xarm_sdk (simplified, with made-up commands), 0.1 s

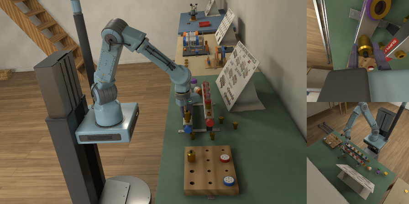R 476 -172 940, 0 1 -100, 88 48 1, 31. Base. Camera 538 -1336 1591, -15 89 -44, 99 11 -11
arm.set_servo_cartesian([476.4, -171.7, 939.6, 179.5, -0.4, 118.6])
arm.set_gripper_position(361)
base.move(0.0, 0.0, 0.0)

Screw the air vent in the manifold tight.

arm.set_servo_cartesian([474.4, -165.0, 937.6, 180.0, -0.9, 91.1])
arm.set_gripper_position(7)
